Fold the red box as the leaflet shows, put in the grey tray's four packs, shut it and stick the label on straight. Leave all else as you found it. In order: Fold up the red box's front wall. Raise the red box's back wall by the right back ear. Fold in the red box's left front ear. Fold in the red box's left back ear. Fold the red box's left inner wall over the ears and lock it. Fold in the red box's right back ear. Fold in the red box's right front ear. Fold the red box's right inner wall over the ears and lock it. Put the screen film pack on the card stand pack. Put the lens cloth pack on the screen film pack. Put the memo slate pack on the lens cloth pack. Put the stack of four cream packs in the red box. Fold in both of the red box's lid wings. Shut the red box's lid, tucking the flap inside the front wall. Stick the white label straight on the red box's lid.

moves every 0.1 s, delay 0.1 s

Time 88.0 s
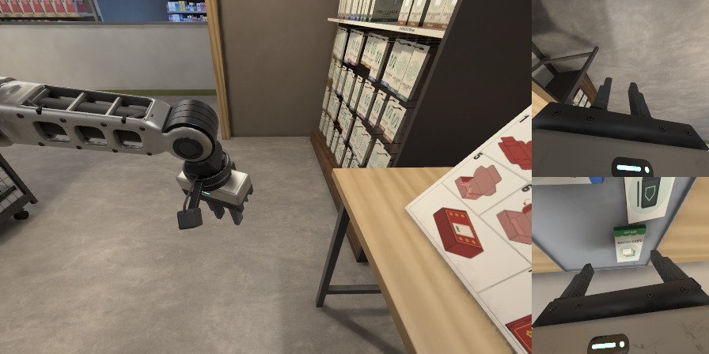C536 R695581282545588511475500597101e627530218 L481584333510597524408500538030e405520308

R500503501
R503518505
R505532509
R505533507
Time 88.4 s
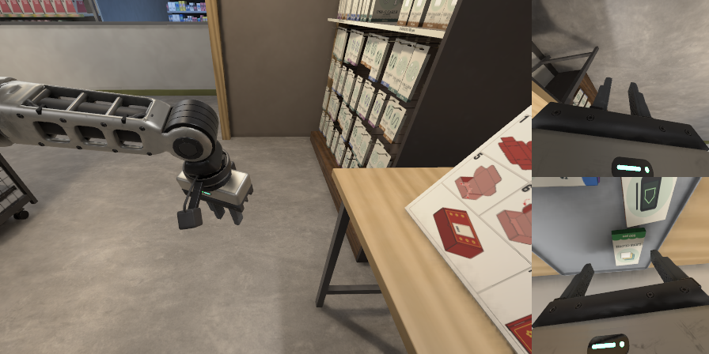C536 R696589284545588511475501597101e627530221 L481584333510597524408500538030e405520308

R502524503
R500512500
R500504500501500500495
hold
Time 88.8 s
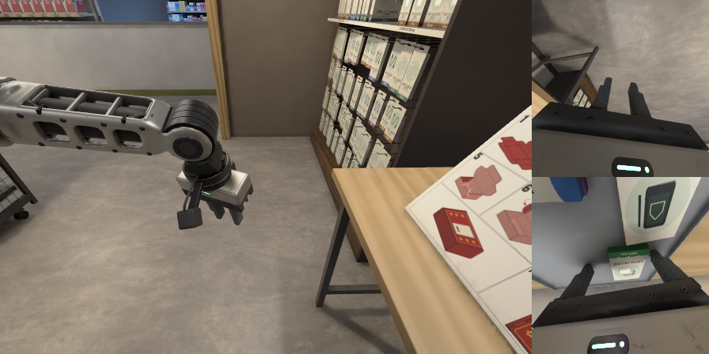C536 R697595285545588512475500597095e627532223 L481584333510597524408500538030e405520308

R500500499500500500495
hold
R500500500500500500495
hold
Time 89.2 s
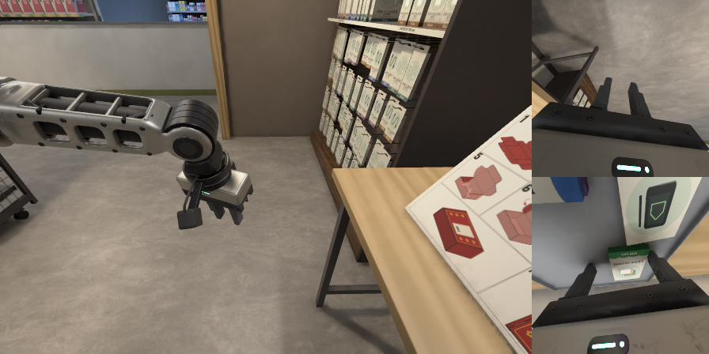C536 R696595285545588512475500597085e627532223 L481584333510597524408500538030e405520308

R500500500500500500495
hold
R500500500500500500495
hold
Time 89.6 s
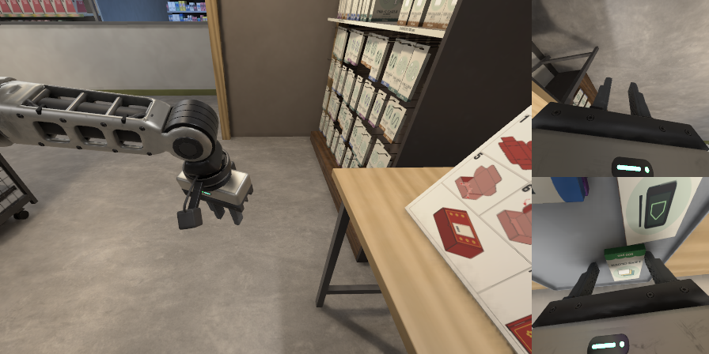C536 R696595285545588512475500597075e627532223 L481584333510597524408500538030e405520308

R500500500500500500495
hold
R500500500500500500495
hold
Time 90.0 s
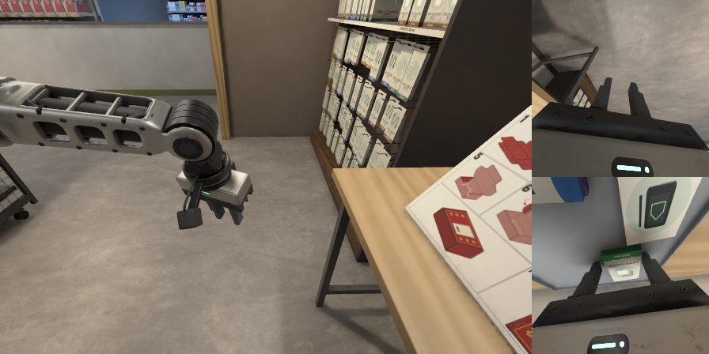C536 R696595285545588512475500597065e627532223 L481584333510597524408500538030e405520308

R500500500500500500495
hold
R500500500500500500495
hold
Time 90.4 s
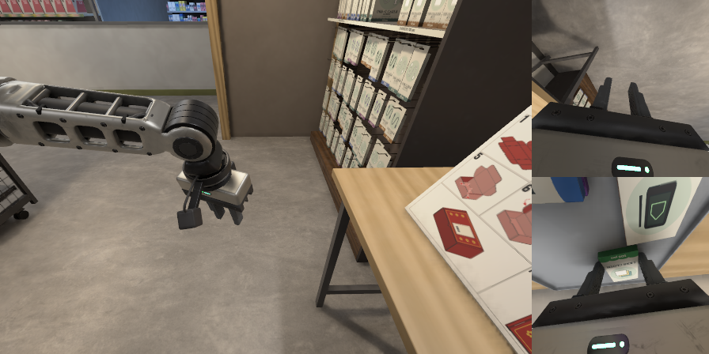C536 R696595284545588512475500597058e627532223 L481584333510597524408500538030e405520308

R500500500500500500495
hold
R500498500500500500495
R497483498
R493468496500499500500
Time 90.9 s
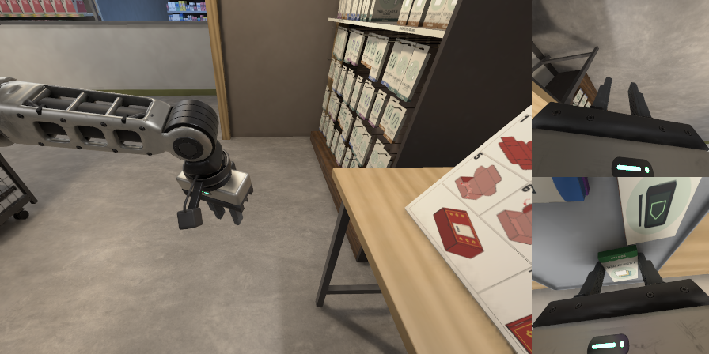C536 R696592284545588512475500597057e627531221 L481584333510597524408500538030e405520308

R488468491500491500500
R484478487500482500500
R480490484500475500500
R477497483500470501500
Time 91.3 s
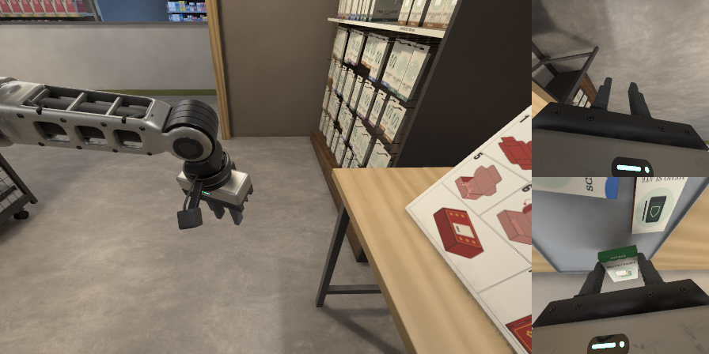C536 R689582279542588522453500588057e627533207 L481584333510597524408500538030e405520308

R475500482500468501500
R475500482500468500500e489516466
R476500482500468500500e489517471
R476501482500468501500
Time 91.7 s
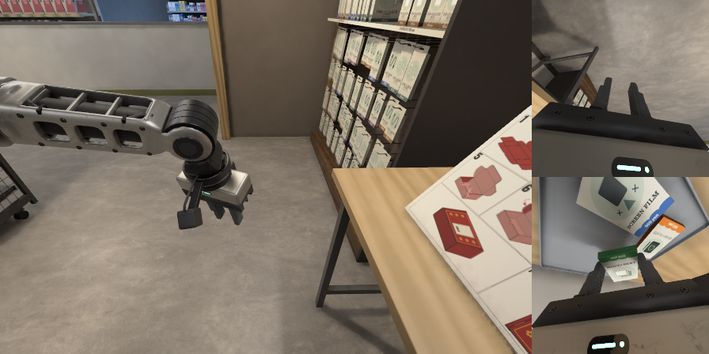C536 R679582271527588539418500557057e622540192 L481584333510597524408500538030e405520308

R476501481500468500500
R475499482500468500500
R476500482500468500500
R478500484500471500500e494507491
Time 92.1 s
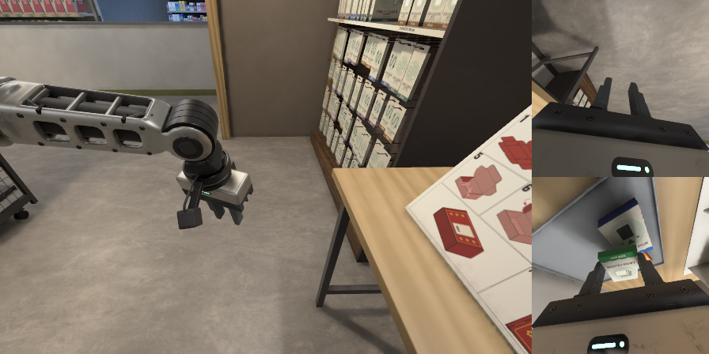C536 R668582263506588547401500513057e618544184 L481584333510597524408500538030e405520308

R487500490500482500500e497505496
R495500497e499502499
Re500502501
hold
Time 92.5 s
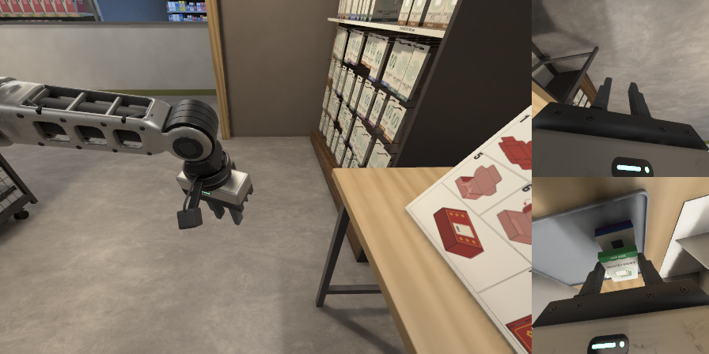C536 R665582261498588547400500497057e617545183 L481584333510597524408500538030e405520308

hold
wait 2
R500500499
hold
hold
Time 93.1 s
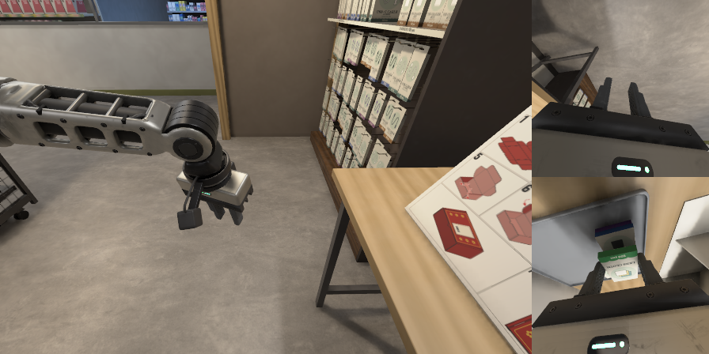C536 R665582261499588547400500497057e617546183 L481585333510597524408500538030e405520308

hold
R500507498500499500500
R500514496500498500500
R500516495500497500500
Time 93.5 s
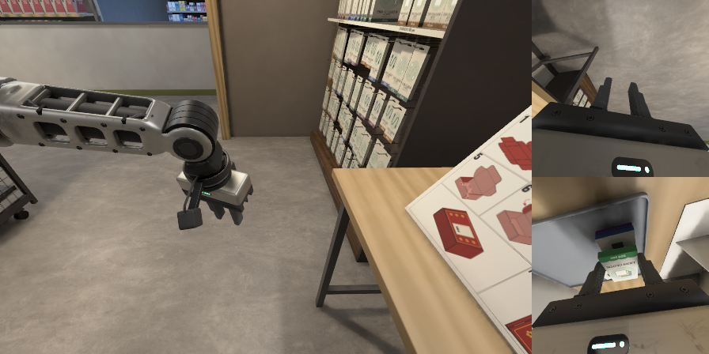C536 R665585260498588547400500496057e617546182 L481585333510597524408500538030e405520308

R500513496500498500514
R500508497
hold
hold
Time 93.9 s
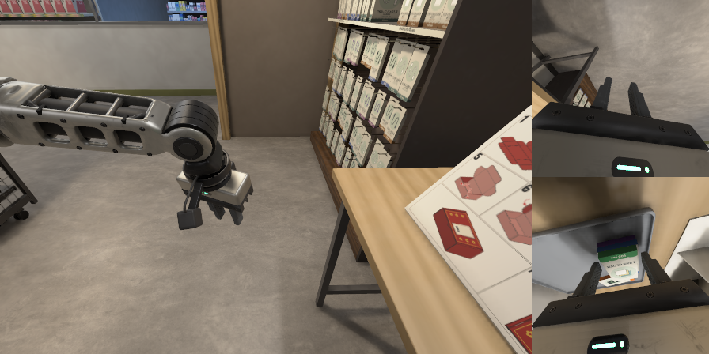C536 R665589258497588547400500494071e616547181 L481585333510597524408500538030e405520308

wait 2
R501497502
R503484510499498500500
R505472521497496499539
R508478534495495499500
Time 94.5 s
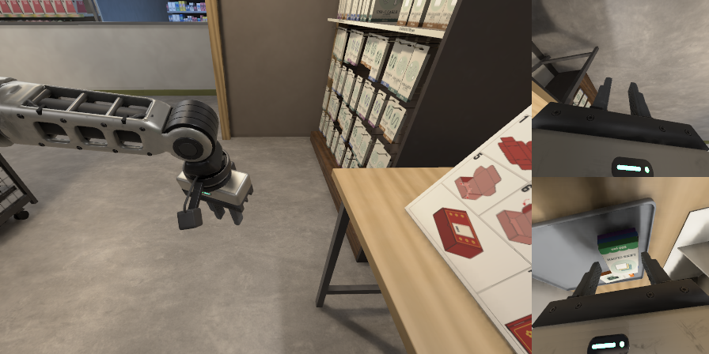C536 R666583263496589545400500491082e619543186 L481585333510597524408500538030e405520309

R511492542494494499500
R512500544494493499500
R510502540494494499500
R508501532496496499500
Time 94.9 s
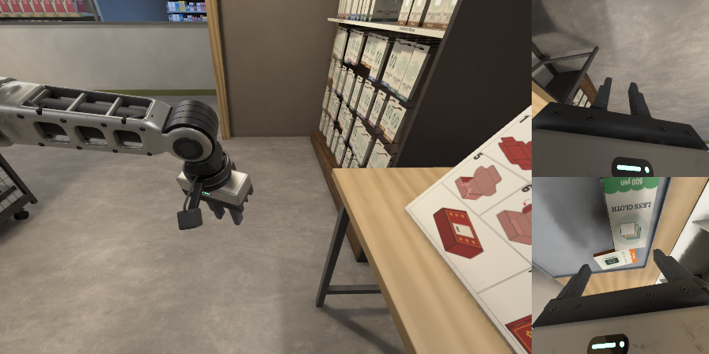C536 R670581279493593537401500483110e625535201 L481585333510597524408500538030e405520308

R506501524497497499500
R504501513
hold
hold
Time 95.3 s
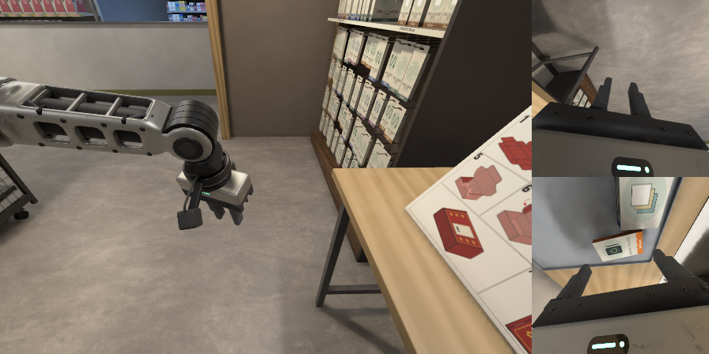C536 R672582287492594533402500479110e627530216 L481585333510597524408500538030e405520308

R500499500
hold
R500500500500499500500
R500510503
R499528509500500500500
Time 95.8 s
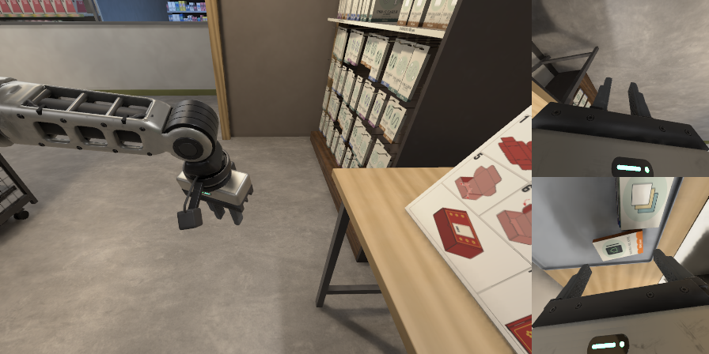C536 R672582288492594533402500478110e627530217 L481585333510597524408500538030e405520308

R499536509
R499531505
R500519501
R500508500
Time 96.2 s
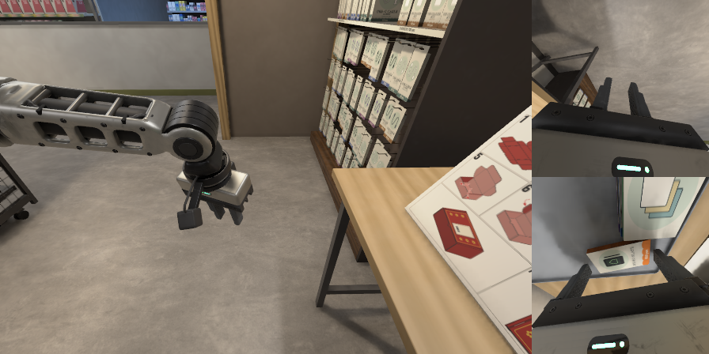C536 R672595290492594533402500479110e628532220 L481585333510597524408500538030e405520308

R500502500500500500495
R500501500
R500501500500500500495
hold
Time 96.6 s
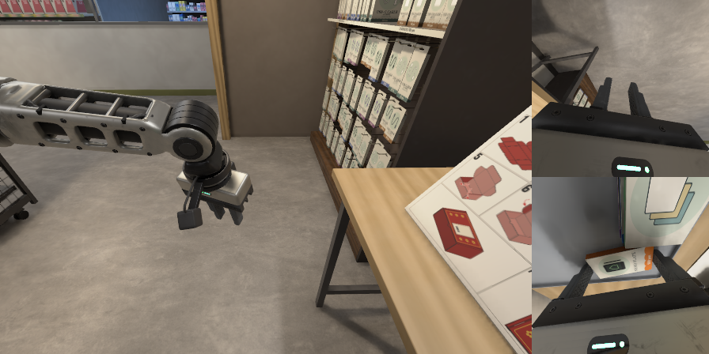C536 R672596291493594533402500479100e628532220 L481585333510597524408500538030e405520308

R500501500500500500495
hold
R499490499
R499472497e500492495
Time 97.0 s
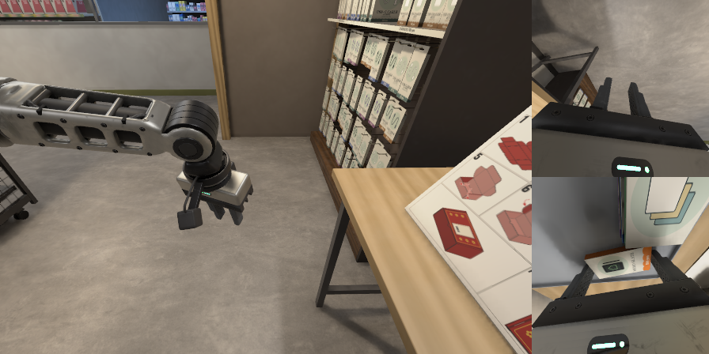C536 R672596290493594533402500479098e628532219 L481585333510597524408500538030e405520308

R498462494500497500495e500491492
R497466489500491500500e500494493
R496477486500482500500
R496488483500473500500
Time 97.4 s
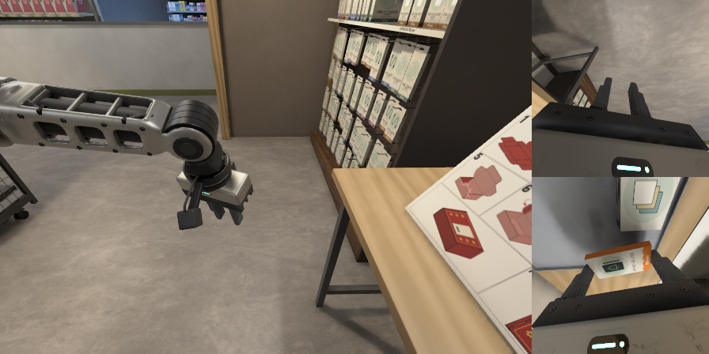C536 R671581287490594533405500470098e627529216 L481584333510597524408500538030e405520308

R495496482500468500500
R494499481500466500500
R494500480500466500500
R495500480500466500500
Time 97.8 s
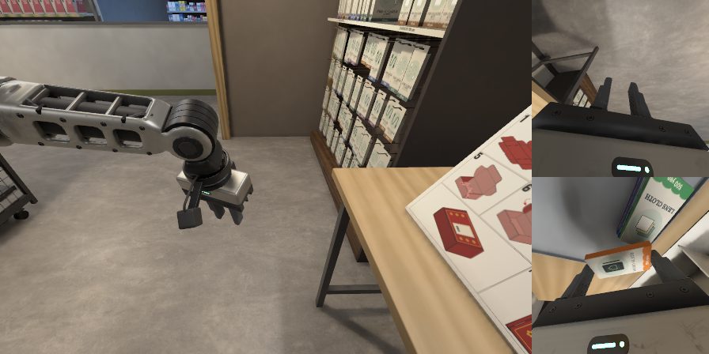C536 R668579279476594524429500429098e627529218 L481584333510597524408500538030e405520308

R495500480500466500500
R494500479500466500500
R494500479500466500500e500496503
R494500480500466500500
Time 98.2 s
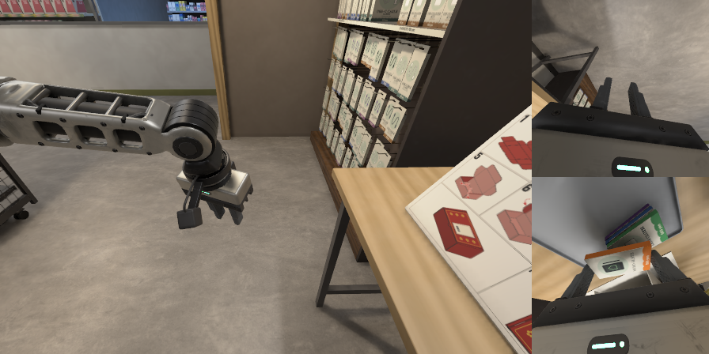C536 R666579270467594510472500404098e627528220 L481584333510597524408500538030e405520308

R496500485500473500500
R498500492500487500500
hold
R500500500
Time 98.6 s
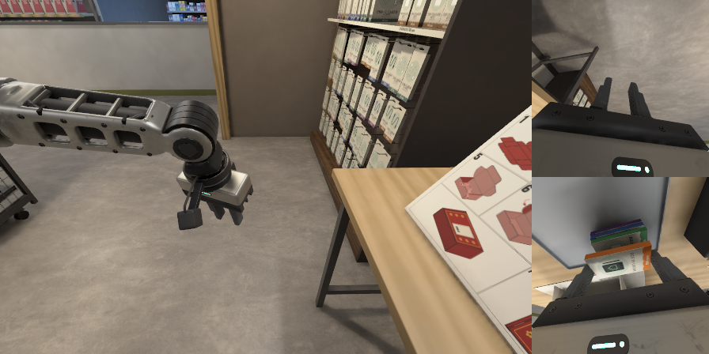C536 R665580265465594499503500400098e627528220 L481585333510597524408500538030e405520308

hold
R500504500
R500510499
R500515498
